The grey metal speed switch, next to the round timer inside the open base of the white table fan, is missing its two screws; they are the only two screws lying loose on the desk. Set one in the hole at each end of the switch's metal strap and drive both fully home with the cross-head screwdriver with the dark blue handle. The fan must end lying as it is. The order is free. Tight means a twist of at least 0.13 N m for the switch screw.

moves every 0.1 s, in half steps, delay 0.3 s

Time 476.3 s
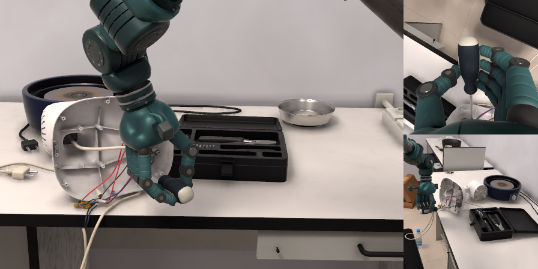C519 R488602491536593501416532457024t500477645i535519646m512519646r488518646l465516646

R499500502
R499500502
R499500504
hold
hold
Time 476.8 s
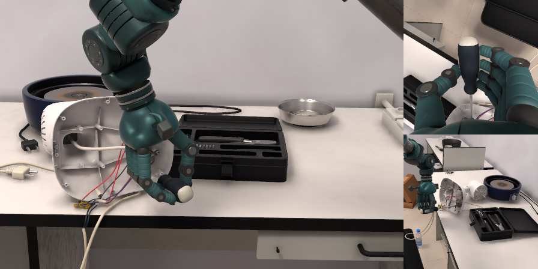C519 R488602492536593501416532457024t500477645i535519646m512519646r488518646l465516646

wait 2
R499500502499500502500
R499500502497502510500
R501498502493502517500
R503498505490502520500
R503498505490504522500
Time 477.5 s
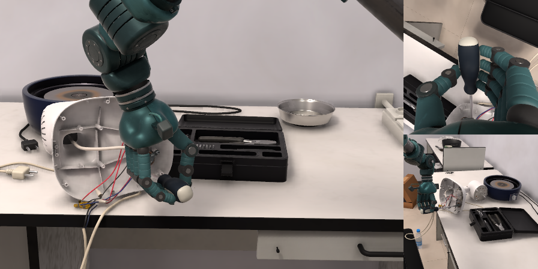C519 R488602492534594500415531457024t500476645i535519646m512519646r488518646l465516646

R503498503490504522500
R503498503490504522500
R503498505490504522500
R503498505490504522500
R503498503490504522500
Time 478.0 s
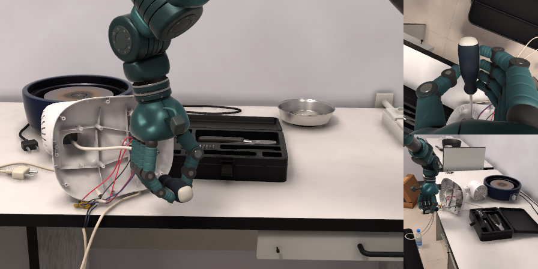C519 R488602492517598492410512458024t500477645i535519646m512519646r488518646l465516646

R503500503490504522500
R503498505490504522500
R503500505490502522500
R503500503490502522500
R503500503489504524500
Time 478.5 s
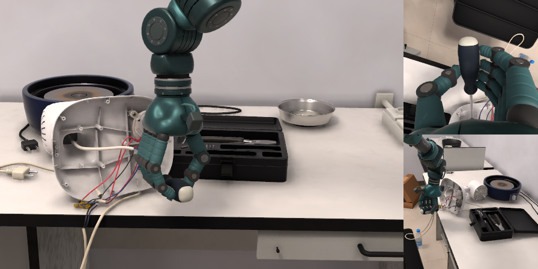C519 R489602492498599483408492461024t500477645i535519646m512519646r488518646l465516646

R503500505489504524500
R503500505490504522500
R503500505490504522500
R503502505490504522500
R503502505489504524500
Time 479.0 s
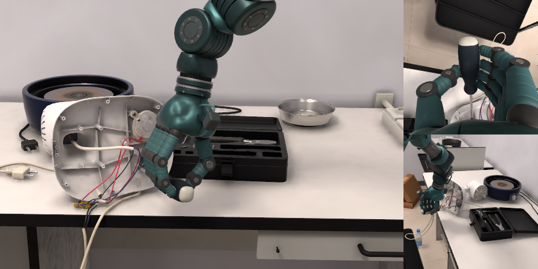C519 R489602493479594475411471465024t500477645i535519646m512519646r488518646l465516646

R503500505489504524500
R503500505490504522500
R503502503492504523500
R503504503491504525500
R503502505489504524500
